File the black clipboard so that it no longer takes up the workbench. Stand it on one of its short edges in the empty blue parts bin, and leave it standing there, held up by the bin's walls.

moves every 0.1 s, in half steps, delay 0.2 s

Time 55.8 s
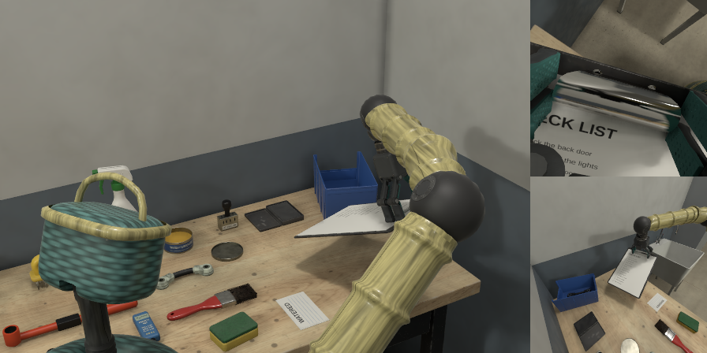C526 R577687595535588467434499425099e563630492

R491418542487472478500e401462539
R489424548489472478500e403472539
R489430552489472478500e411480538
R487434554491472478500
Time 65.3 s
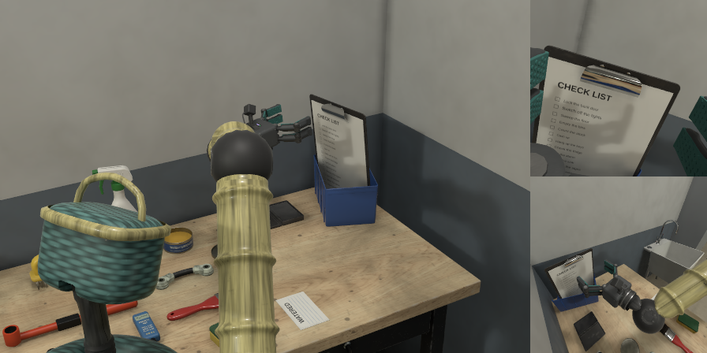C526 R517670675579489560560499420112e488631530

hold
hold
hold
hold
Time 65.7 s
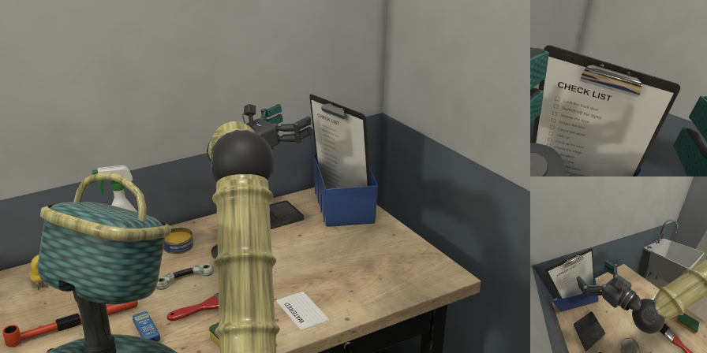C526 R517670675579489560560499420112e488631530

hold
hold
hold
hold
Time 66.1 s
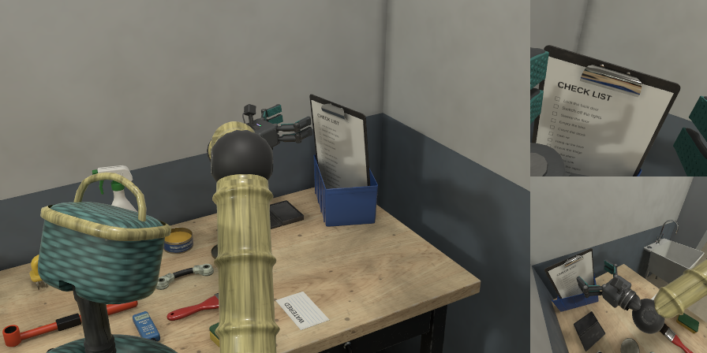C526 R517670675579489560560499420112e488631530

done
